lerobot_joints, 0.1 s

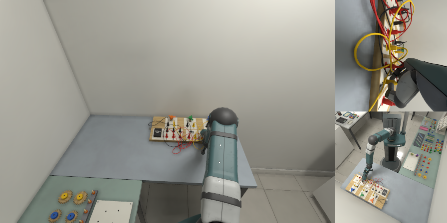R joints 36 66 92 -37 -56, 595 -408 35, 12 -70 -70, 99 10 7, 0, tips 15 37 106, 18 57 108, 7 45 63. Torso joints 710. Base. Camera 16 143 873, 72 -29 -63, -37 -93 0
{"j1.pos": 35.7, "j2.pos": 65.9, "j3.pos": 92.3, "j4.pos": -36.8, "j5.pos": -56.0, "grip.pos": 0, "thumb_x.pos": 14.9, "thumb_y.pos": 36.5, "thumb_z.pos": 105.5, "index_x.pos": 18.4, "index_y.pos": 57.0, "index_z.pos": 108.3, "middle_x.pos": 6.5, "middle_y.pos": 44.7, "middle_z.pos": 62.6, "t1.pos": 710.2, "forward.pos": 0.0, "left.pos": 0.0, "turn_left.pos": 0.0}

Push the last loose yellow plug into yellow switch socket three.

{"j1.pos": 35.7, "j2.pos": 67.3, "j3.pos": 91.2, "j4.pos": -36.7, "j5.pos": -56.2, "grip.pos": 0, "thumb_x.pos": 21.3, "thumb_y.pos": 61.6, "thumb_z.pos": 87.2, "index_x.pos": 24.5, "index_y.pos": 31.5, "index_z.pos": 87.7, "middle_x.pos": 6.5, "middle_y.pos": 44.7, "middle_z.pos": 62.5, "t1.pos": 709.4, "forward.pos": 0.0, "left.pos": 0.0, "turn_left.pos": 0.0}
